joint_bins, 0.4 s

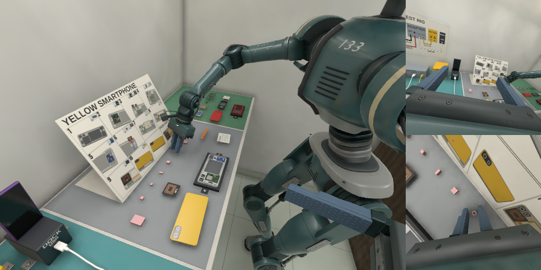R joints 71 32 -101 84 -110 48 13, 529 -110 25, 24 24 -94, 71 -70 0, 21. L joints -18 30 66 124 -70 75 -38, 334 427 369, 86 -50 -7, -50 -86 5, 110. Torso joints 407. Base. Camera 412 519 546, 1 -82 -58, -100 -5 6

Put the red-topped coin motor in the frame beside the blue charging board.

128 128 128 128 128 128 128 21 128 128 128 128 128 128 128 255 128 128 128 128
